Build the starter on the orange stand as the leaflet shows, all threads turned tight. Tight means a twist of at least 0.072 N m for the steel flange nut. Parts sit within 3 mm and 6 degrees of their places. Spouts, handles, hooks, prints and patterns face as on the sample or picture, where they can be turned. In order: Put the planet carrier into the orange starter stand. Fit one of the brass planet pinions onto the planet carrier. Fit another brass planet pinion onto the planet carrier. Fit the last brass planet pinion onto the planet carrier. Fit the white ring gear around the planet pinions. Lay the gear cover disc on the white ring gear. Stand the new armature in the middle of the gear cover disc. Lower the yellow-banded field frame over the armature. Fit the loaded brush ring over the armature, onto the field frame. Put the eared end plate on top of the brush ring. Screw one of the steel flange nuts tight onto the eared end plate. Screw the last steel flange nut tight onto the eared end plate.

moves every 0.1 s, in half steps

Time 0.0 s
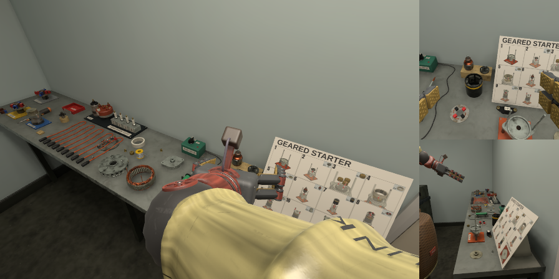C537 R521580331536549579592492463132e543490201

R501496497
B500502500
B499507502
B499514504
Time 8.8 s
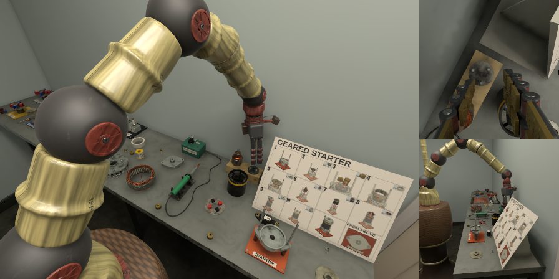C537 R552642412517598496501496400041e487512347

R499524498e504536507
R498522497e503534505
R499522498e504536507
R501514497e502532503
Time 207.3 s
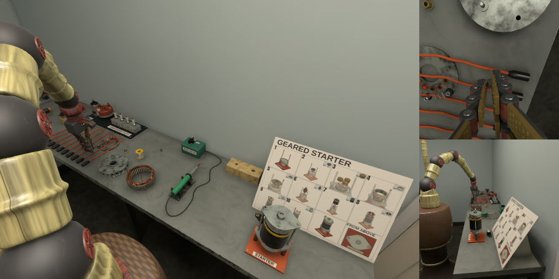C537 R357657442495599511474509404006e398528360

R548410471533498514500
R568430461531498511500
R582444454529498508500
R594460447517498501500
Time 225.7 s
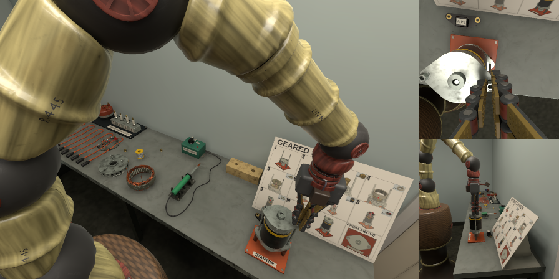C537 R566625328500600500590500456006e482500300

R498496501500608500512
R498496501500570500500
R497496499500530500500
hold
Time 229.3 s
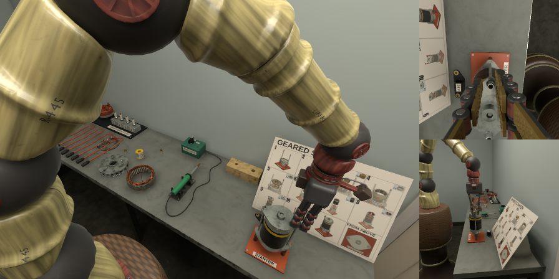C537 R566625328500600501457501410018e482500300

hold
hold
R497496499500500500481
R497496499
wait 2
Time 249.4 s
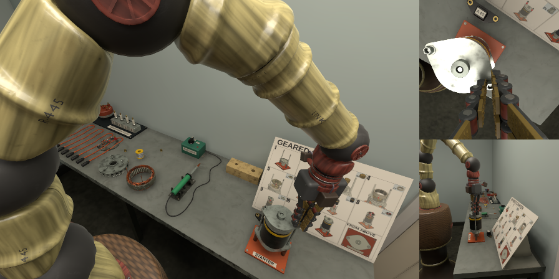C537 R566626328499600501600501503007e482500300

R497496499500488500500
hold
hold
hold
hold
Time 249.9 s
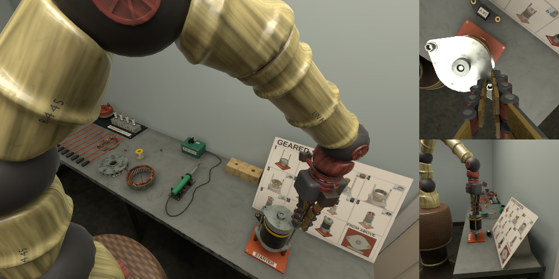C537 R566626328499600501599501513006e482500300

R497496499500522500500
R497496499500544500500
R497496499500558500500
R497496499500484500500
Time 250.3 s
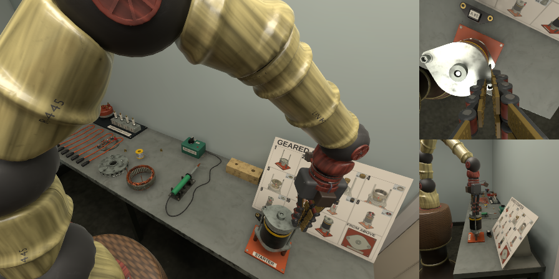C537 R566626328499600501599501489007e482500300

hold
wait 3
R497496499500502500512
hold
hold
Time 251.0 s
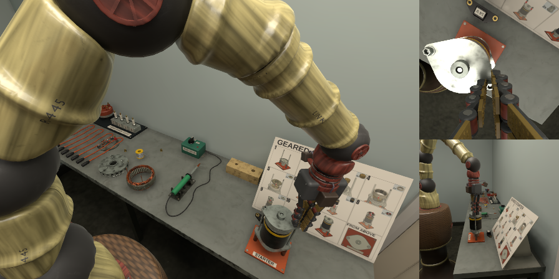C537 R566626328499600500600501506006e483500300

hold
hold
hold
hold
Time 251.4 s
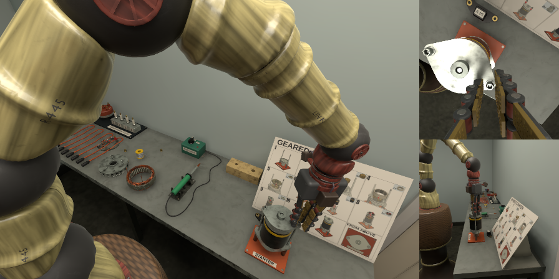C537 R566626328499600500600501506019e483500300

hold
R497490499
R497476499
R494454499501500497504
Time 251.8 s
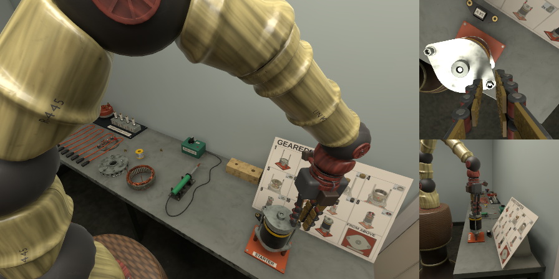C537 R566625328499600500600501506019e482500300

R488432496503500493500
R475414490504500488516
R457408485506500480500
R442410480509500473526
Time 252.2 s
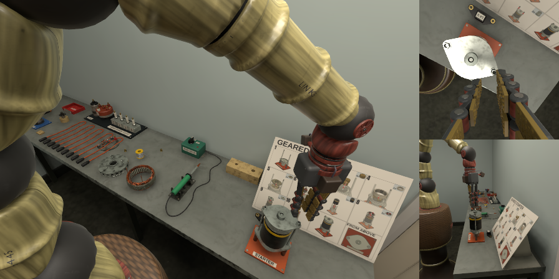C537 R562610326507600503600493505025e467493295

R439416479509500470500
R447428480509500473517
R463446486507500481500
R477466493504500488500
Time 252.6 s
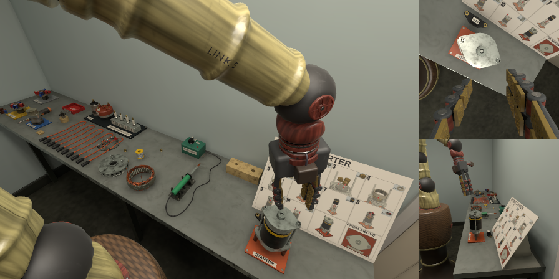C537 R551596322525596509597475504050e442488287

R491484497
hold
hold
hold
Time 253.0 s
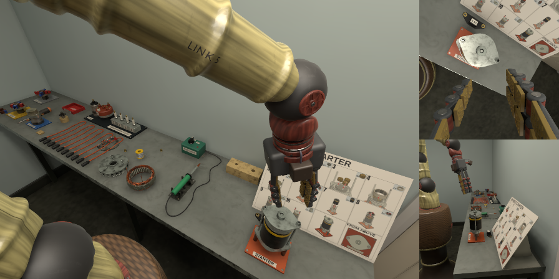C537 R550594322528595510596471504050e438488286

hold
hold
hold
hold
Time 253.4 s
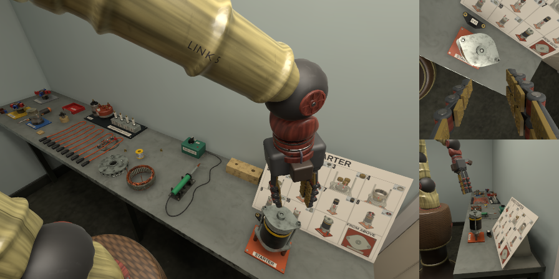C537 R550594322528595510596471504050e438488286

hold
hold
hold
hold
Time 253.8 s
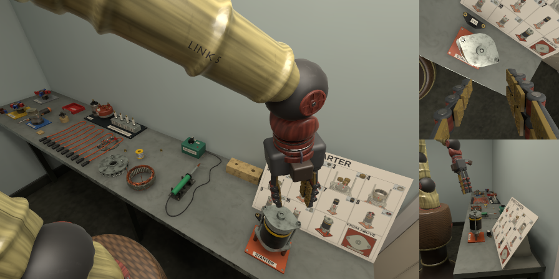C537 R550594322528595510596471504050e438488286

done
